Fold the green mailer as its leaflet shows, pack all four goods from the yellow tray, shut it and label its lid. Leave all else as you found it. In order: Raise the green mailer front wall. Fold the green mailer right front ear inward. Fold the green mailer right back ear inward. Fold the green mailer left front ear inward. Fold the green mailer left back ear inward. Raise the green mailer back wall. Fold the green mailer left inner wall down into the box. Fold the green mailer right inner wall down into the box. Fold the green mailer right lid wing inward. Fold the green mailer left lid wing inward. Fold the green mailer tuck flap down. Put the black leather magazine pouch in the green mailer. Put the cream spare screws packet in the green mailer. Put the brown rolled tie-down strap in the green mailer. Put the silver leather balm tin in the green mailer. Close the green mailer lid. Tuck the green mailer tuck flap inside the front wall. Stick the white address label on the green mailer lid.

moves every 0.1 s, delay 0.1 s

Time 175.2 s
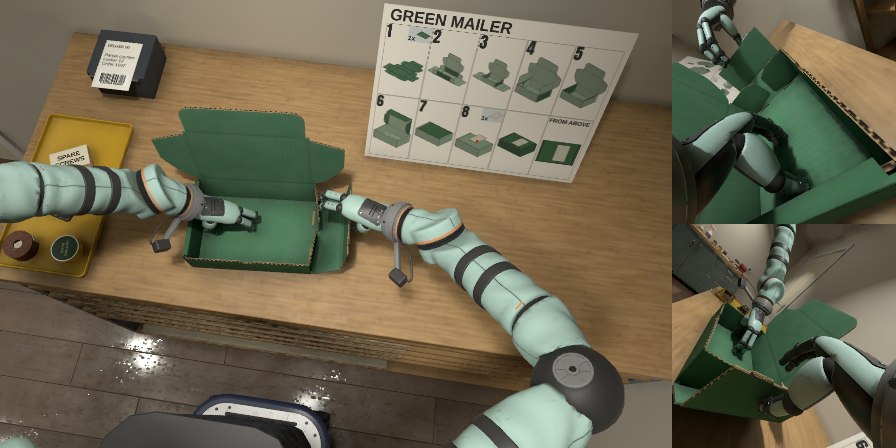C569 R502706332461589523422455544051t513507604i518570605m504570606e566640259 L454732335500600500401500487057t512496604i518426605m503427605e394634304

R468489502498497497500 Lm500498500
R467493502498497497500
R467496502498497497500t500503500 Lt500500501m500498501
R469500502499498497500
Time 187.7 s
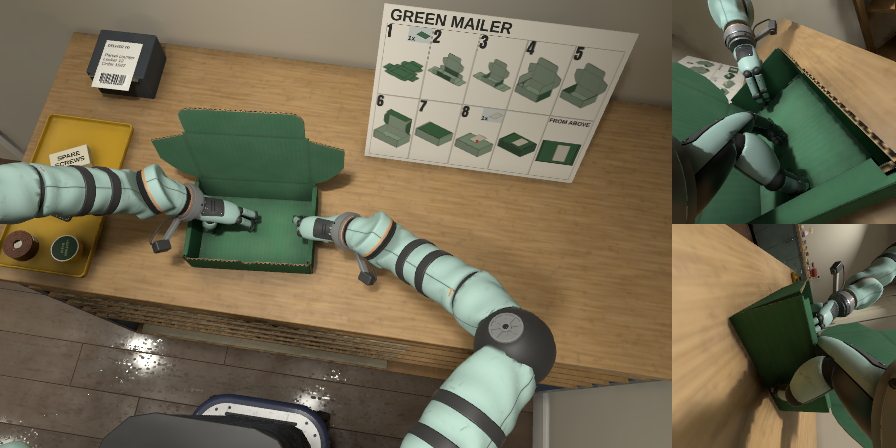C569 R493731337491588547401486508004t510530603i518545603m503547603e555652270 L454732335500600501401500487057t512495605i518425605m503426605e394633304

hold
hold
R499507500
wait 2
R499509500t505521492i499492496m500497499
R499510500t504517494i499495497m500498499
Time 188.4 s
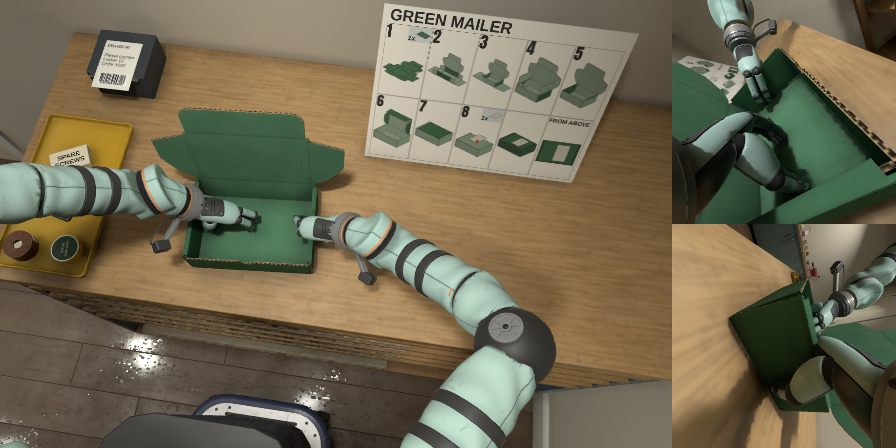C569 R493731337491588547401486508004t510530603i518545603m503547603e555652270 L454732335500600501401500487057t512495605i518425605m503426605e394634304

R499511500t504514495i499497498m500499500
R499512501t504512496i499498499
Rt504511497i500499500m501500500
R500512501t504509498
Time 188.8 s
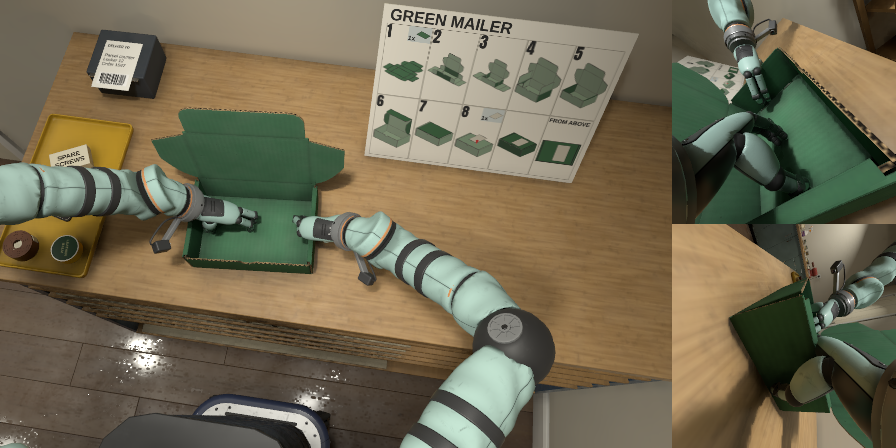C569 R493731337491588547401486508005t510529603i517546603m503548604e555653270 L454732335500600501401500487057t512495605i518425605m503426605e395634304

Ri500499500m500501500
R500512501t504508498
R500512501
Ri500500499
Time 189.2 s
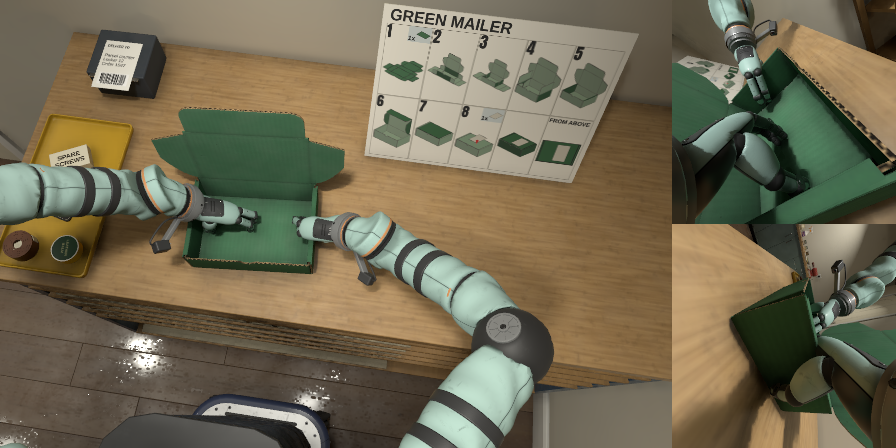C569 R493732337491588546401486508007t510528604i517546603m503548604e555653270 L453732335500600501401500487057t512495605i518425605m503425605e395634304

R500512501t504508498i500501500
hold
hold
R500510501t504513497i500496499m500499500 L499506500
R500508500t505518494i500493497m500497499 L499505499
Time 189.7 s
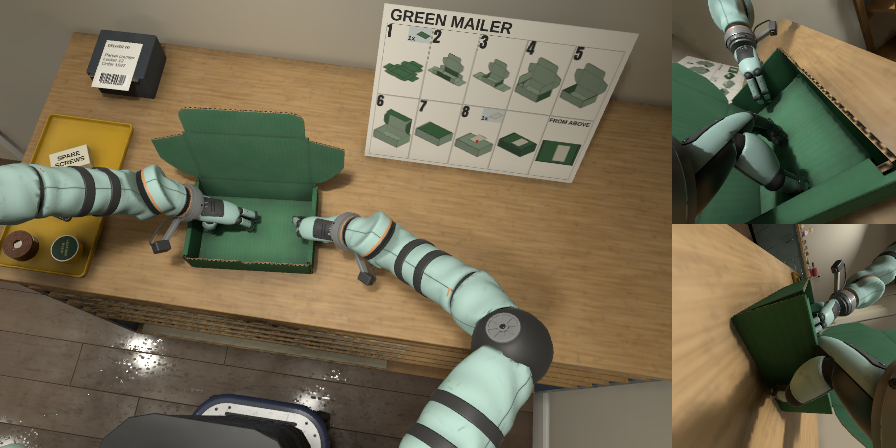C569 R493732337491588546401486508006t510528604i517546603m503548604e555653270 L453732335500600501401500487057t512495605i518425605m503425605e395634304

R500506497 L499505497499501499500
R499506493502500501500t505518494i500494498m500497499 L498505493499502499500
R499506487502501502500 L498505489500503499500
R498505481502501502500 L498505486500503499500
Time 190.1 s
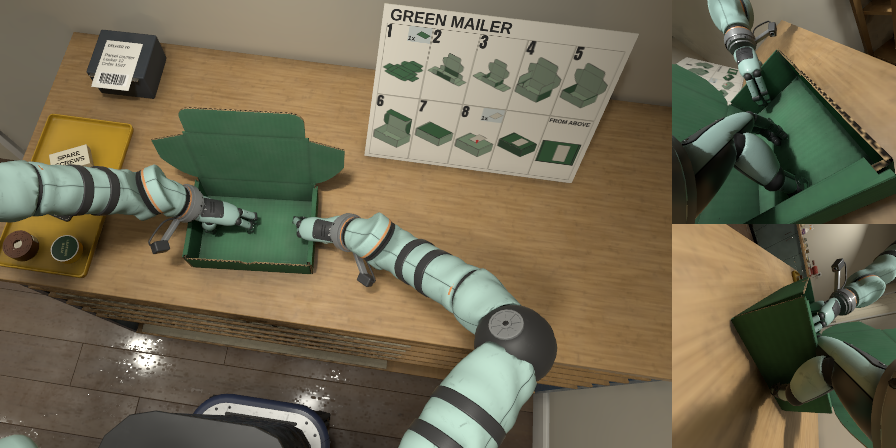C569 R493732335492588546402486510005t509529604i518545604m503548604e557651269 L453732334500600501401500489057t510495605i518425605m503425605e393633304

R498505479503501501500 L498505485500503499500
R498506480503501501500t506518493 L498505485499503499500
R499506483502501501500 L498506488499503499500
R499506487i499494497 L498507491
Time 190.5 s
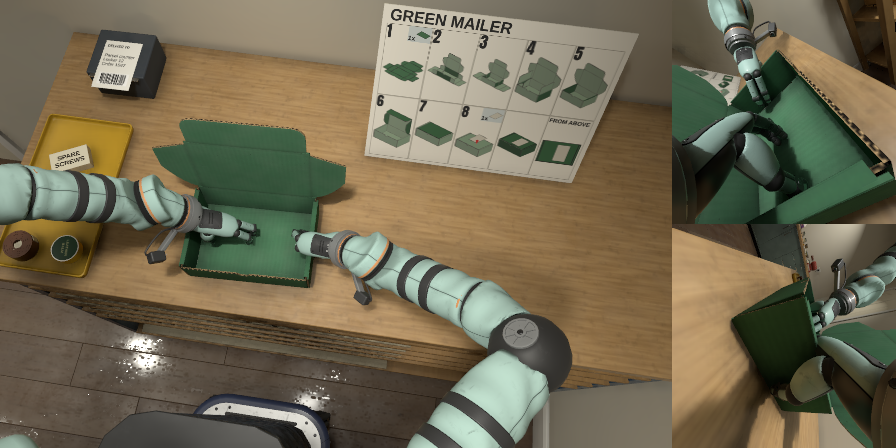C569 R493732328494588547402486514005t509529604i518545604m503547604e559650267 L453732328500600501400500494057t509495605i518425605m503425605e391632304

R499506491 L498509494
L498511496
hold
R499506498503499502500 L498511498
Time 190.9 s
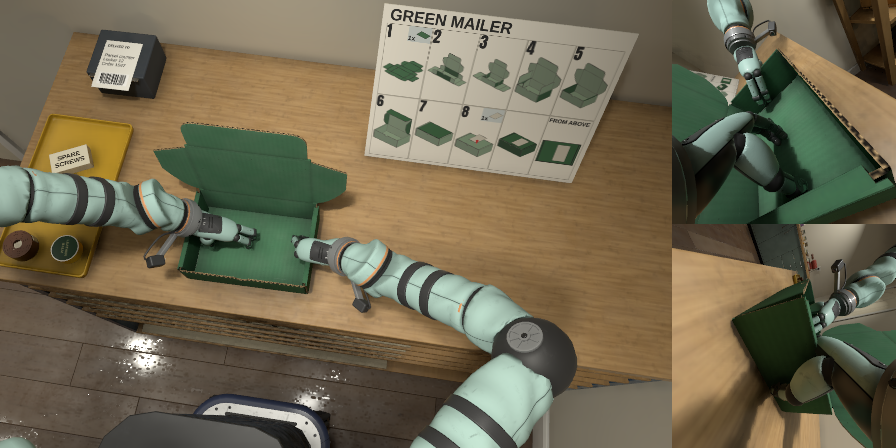C569 R493732326494588547402486514005t509529604i517545603m503547604e560649266 L453732327500600501400500494057t509495605i518425605m503425605e391632304

hold
hold
R499501498t504514495i500495498m500498499
R499495498501498501500t501505499i500498500m500499500
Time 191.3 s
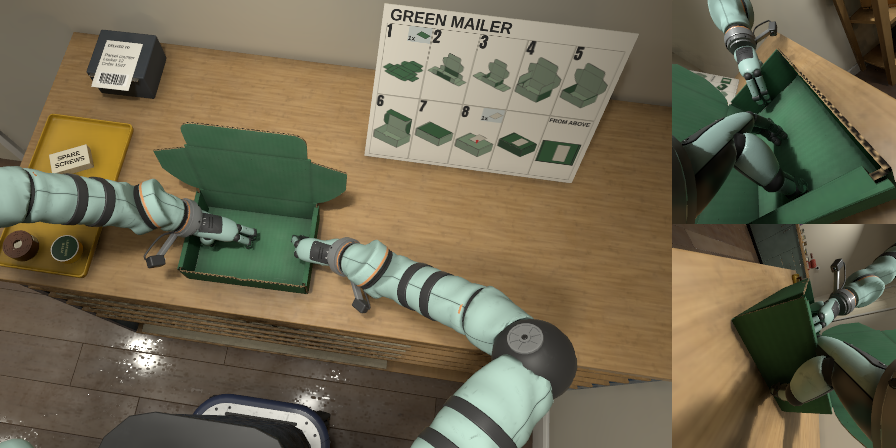C569 R493731326494588546402486515005t509529604i517546604m503547604e560650266 L453732327500600501400500494057t509496604i518425605m503426605e391632304

R498482498491498499500t500499500i500501500m500501500
R498467499481500497500t500499500i500501500m500501500
R500455500474505496500t500499500i500502500m500502500
R505451499472510498500t500498500i500502500m500503500
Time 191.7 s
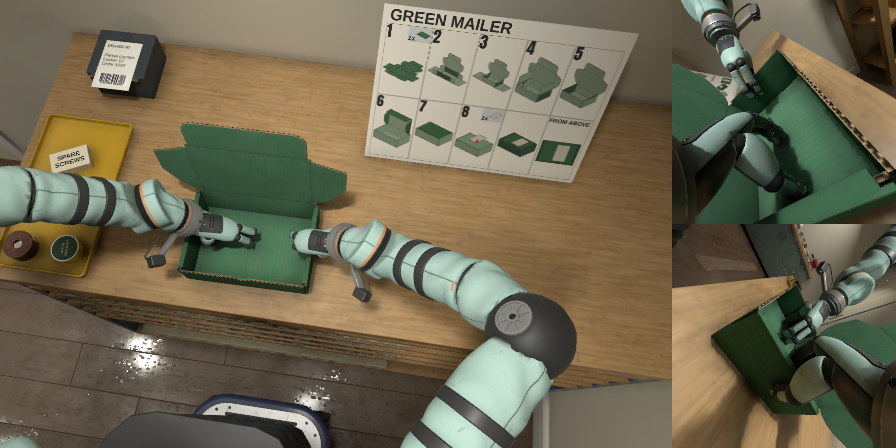C569 R493720325498597523402493519009t509527604i517548604m503549604e549628272 L454732327500600501400500494058t509496604i518426605m503426605e391632304

R517459496473520505500t500494500i500506500m500506500
R528472492475530512500t502489500i500513501m500512501e513482482
R535481490477535515500t502485500i500519501m500516501e531498474
R536486490479536516500t503483500i500521501m500519501e538506468
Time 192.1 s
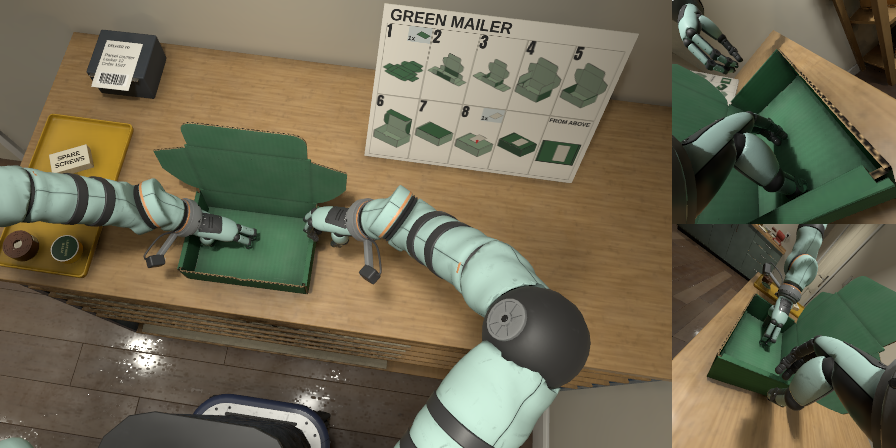C569 R505705320479597486424493565036t511515604i517564605m503564605e553617264 L453732327500600501400500494058t509496604i518426605m503426605e391632304

R535489492481536516500t502486500m500515500e537512467
R533489497481536517500e532513468
R529490514484532520500i500503500e522519481
R524493533489526522500
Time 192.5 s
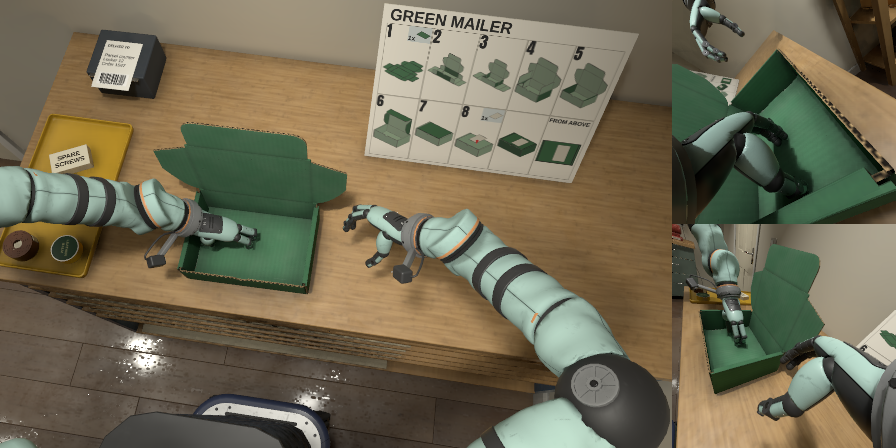C569 R517701320449584481463498593059t513504604i517575605m503575605e566623252 L453732327500600501400500494058t508496604i518426605m503426605e391632304

R517496544492521520500
R509498548495517516500
R498500549498510509500
R488502549500504503500
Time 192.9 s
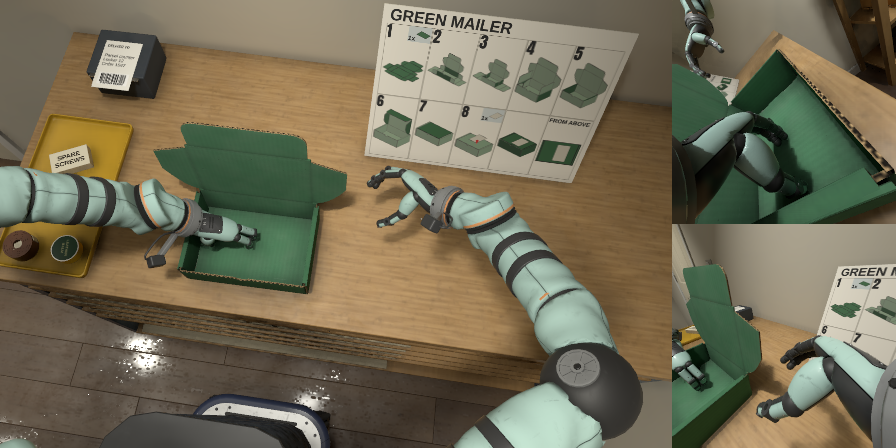C569 R522699340427567490487501599060t513503604i517575606m503576605e563633261 L454732327500600501400500494058t509496604i518426605m503426605e391632304

R479504546
R473505540
R467505523
R466505506
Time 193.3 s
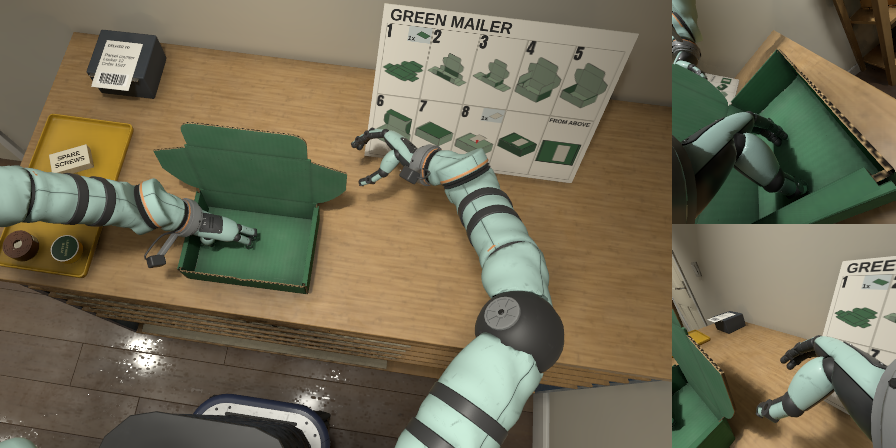C569 R511702356426567490488501599060t513503604i517575606m503576605e551640273 L454732327500600501400500494058t509496604i518426605m503426605e391632304

R478503500
hold
hold
hold
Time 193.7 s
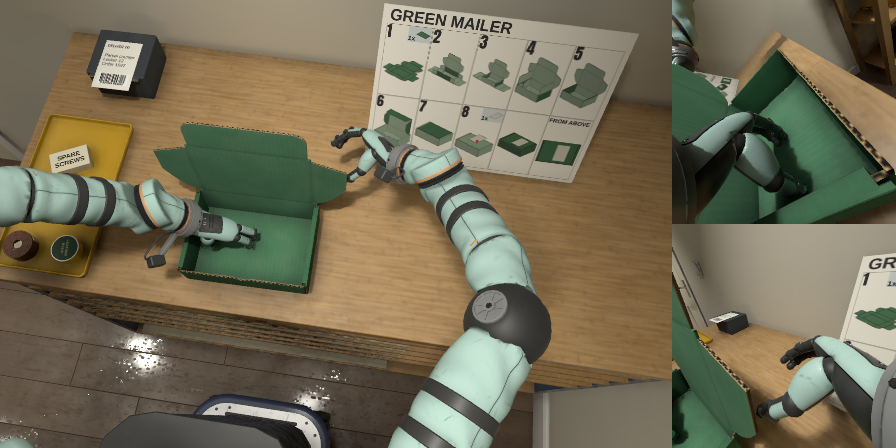C569 R506702356426567491488500599060t513503604i517575606m503576605e550640274 L453732327500600501400500494058t509496604i518426605m503426605e391632304

R496497491
R494495482500499500500
R495496480
R496499482
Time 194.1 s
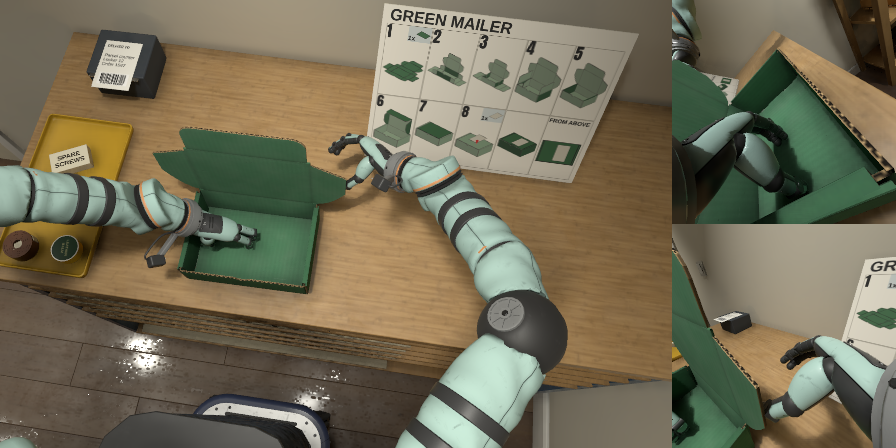C569 R505701350426567491488500599058t512505604i517575606m503576605e554637270 L453732327500600501400500494058t509496604i518426605m503426605e391632304

R495500483
R493501484t501497500
R490501486t502496500
R488501488
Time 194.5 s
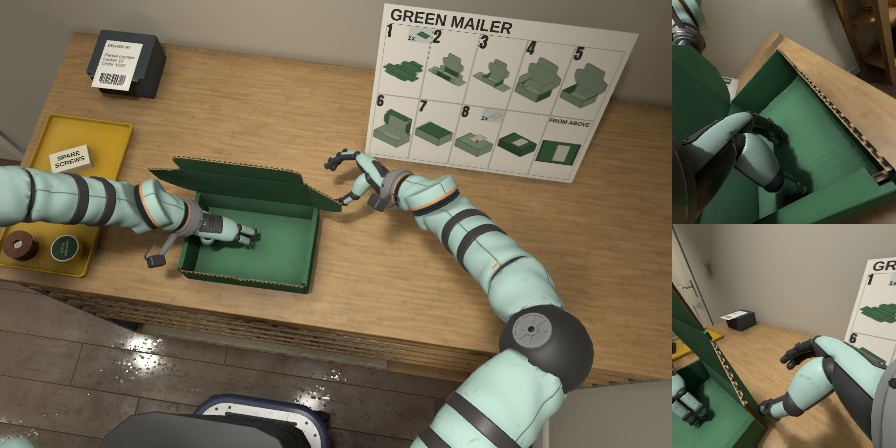C569 R502702343426567491487500599057t511505604i517575606m503576605e558635266 L454732327500600501400500494058t509496604i518426605m503426605e391632304

R486500490t503495500
R484498493t504495500
R483497497
R482496500t505496500
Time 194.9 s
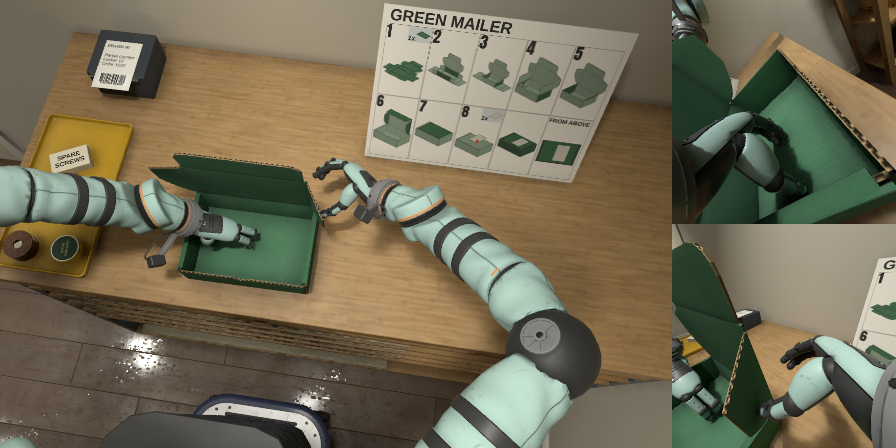C569 R496702340426567491487500599060t511502604i517575606m503576605e558634266 L454732327500600501400500494058t509496604i518426605m503426605e391632304

R481496503
R480496505t505498500
R480497507t505499500
R481498508
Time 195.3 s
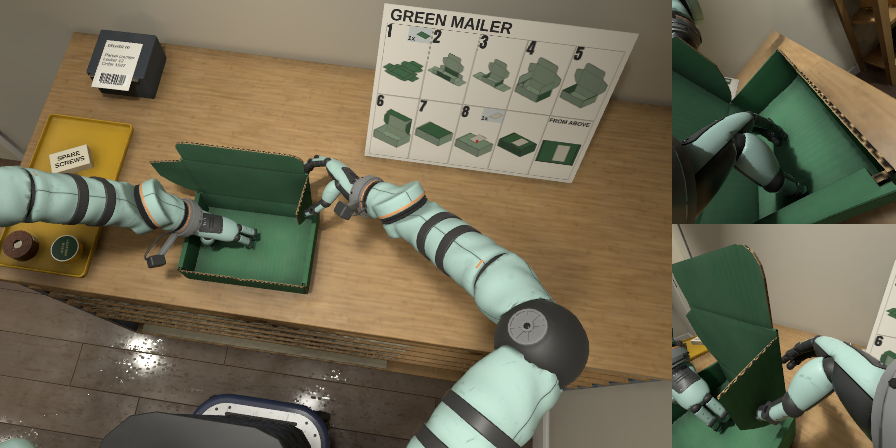C569 R489700342426567490487500599063t512500604i517575606m503576605e555634269 L454732327500600501400500494058t509496604i518426605m503426605e391632304

R488498506t505501501
Rt504503501
Rt503504501
R498500501t502505501
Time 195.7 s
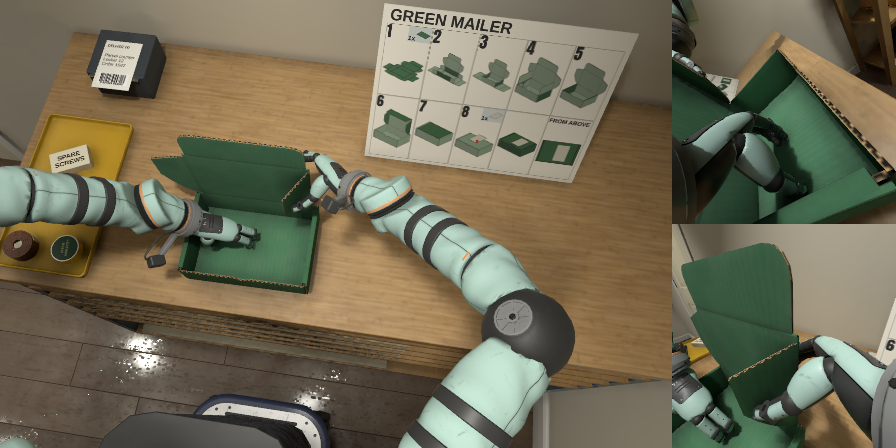C569 R487700343426567490487500599063t514500605i517575606m503576605e553634271 L454732327500600501400500494058t509496604i518426605m503426605e391632304

hold
Rt501504500
Rt501504500
Rt500504500
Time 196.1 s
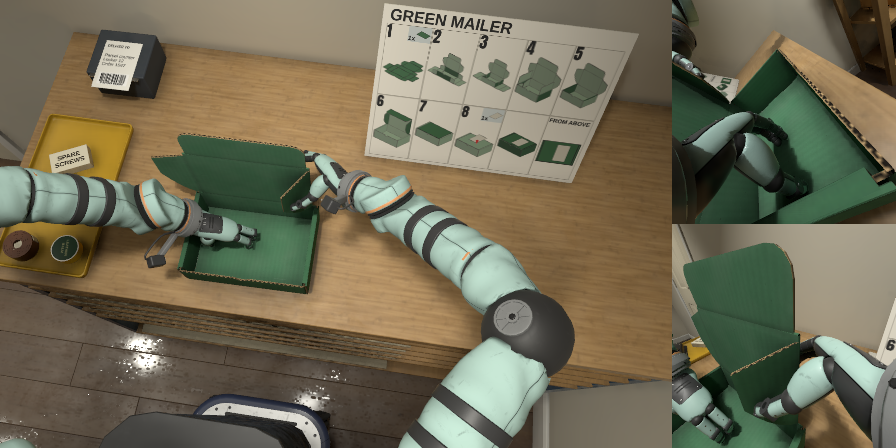C569 R486700343426567490487500599060t515502605i517575606m503576605e553634271 L454732327500600501400500494058t509496604i518426605m503426605e391632304

Rt500503500
hold
R497500500500502500500t499499500i500496500m500495500
R496500500500505500500
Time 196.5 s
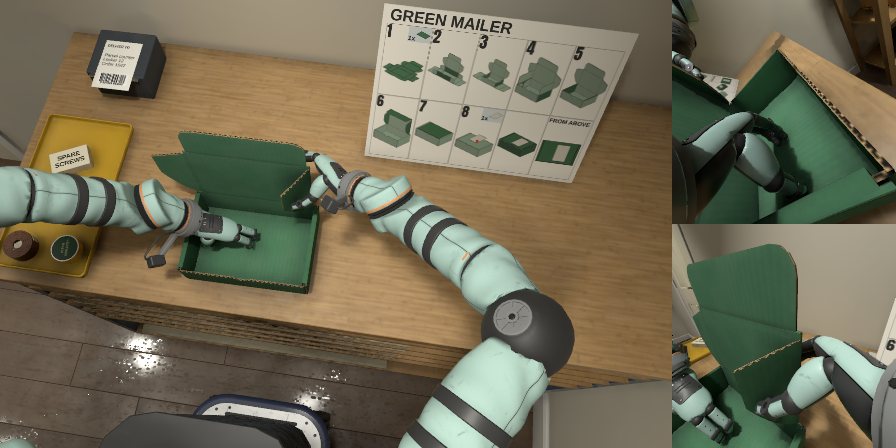C569 R486700343426567492489500599058t513502605i517573606m503573605e553634271 L454732327500600501400500494058t509496604i518426605m503426605e391632304

R496500500500507500500t499499500i500496500m500495500
R495501500500508500500i500496500m500495500
R495500500500508500500t500499500i500496500m500495500
R495500500500508500500t501500500i500495500m500495500
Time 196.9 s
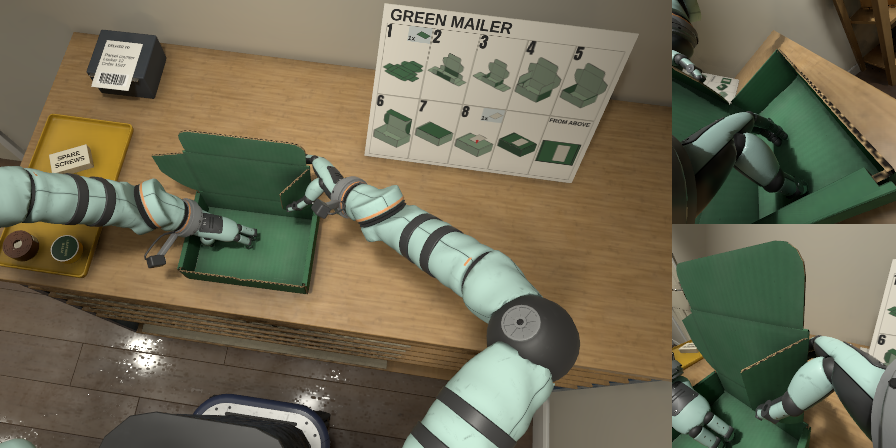C569 R485700343426567500499500600055t512501604i517569606m503568605e555636269 L454732327500600501400500494058t509496604i518426605m503426605e391632304

R496501500500506500500t501500500i500495500m500495500
R497500500i500495500m500495500
Ri500495500m500495500
Ri500495500m500495500
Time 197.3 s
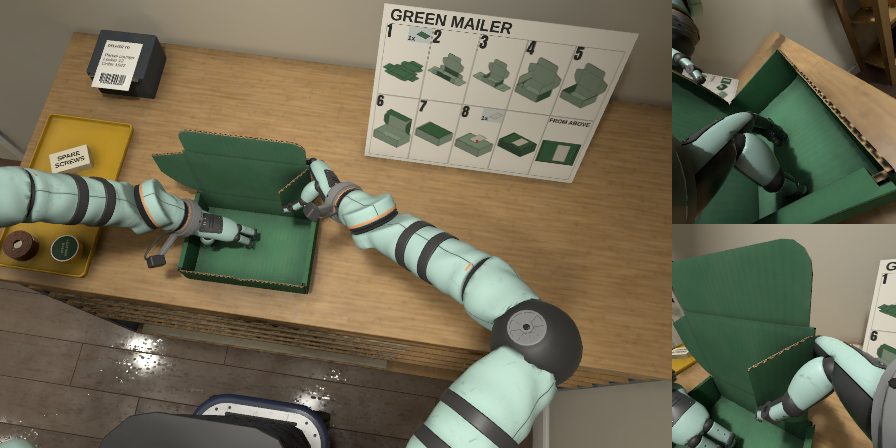C569 R484701343426567504504500600049t512500604i517562606m503561605e556637269 L454732327500600501400500494058t509496604i518426605m503426605e391632304

Ri500494500m500495500
Ri500494500m500495500
Ri500494500m500495500
Ri501494500m500495500
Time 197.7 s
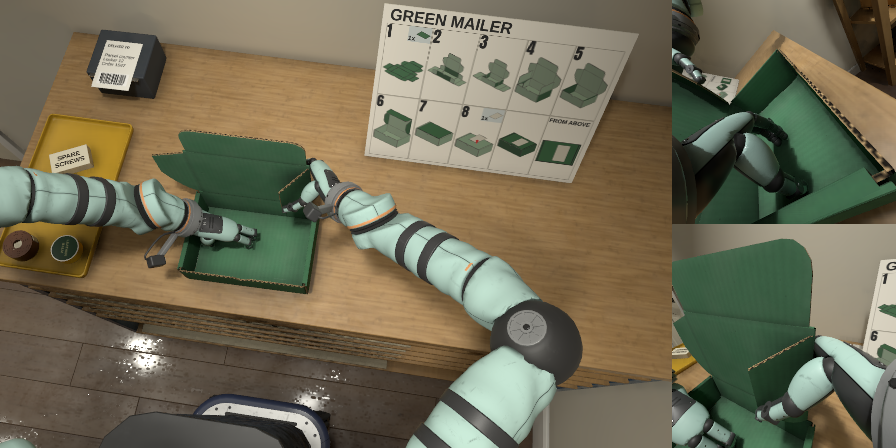C569 R484701343426567503504500600043t512500604i517555606m503555605e556637269 L454732327500600501400500494058t509496604i518426605m503426605e391632304

Ri501494500m500495500
Ri500494500m500495500
Ri500494500m500495500
Ri500494500m500495500
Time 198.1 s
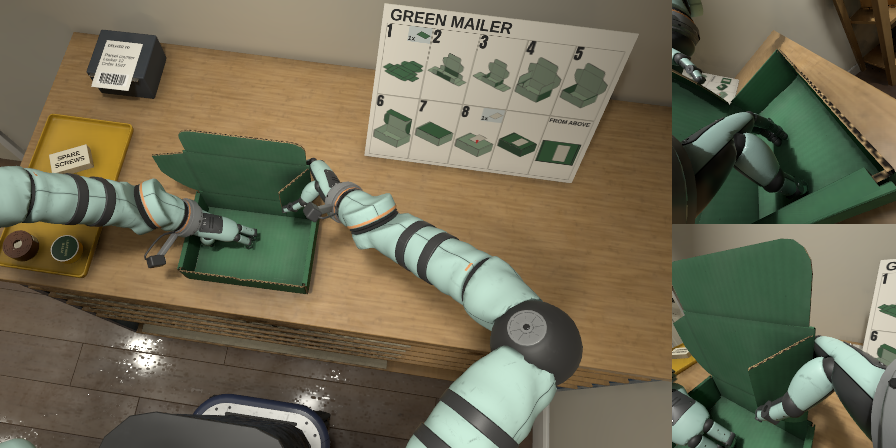C569 R484701343426567504504500600037t512499604i518549606m503549605e556637269 L454732327500600501400500494058t509496604i518426605m503426605e391632304

Ri500499499m500495500
Rm500495500
Rt501503501i500496499m500499500
Rt502519501i499486496m501495497
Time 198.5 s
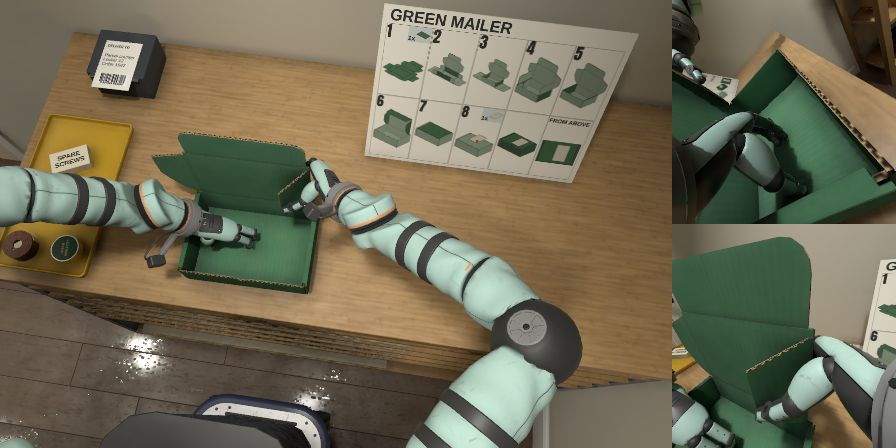C569 R484701343426567504504500600036t512499604i518548605m503546606e556637269 L454732327500600501400500494058t509496604i518426605m503426605e391632304

Rt503536496i498477490m501490494
Rt504545489i497473484m501487491
Rt503534490m500491494
Rt502529487i496473482m501485495
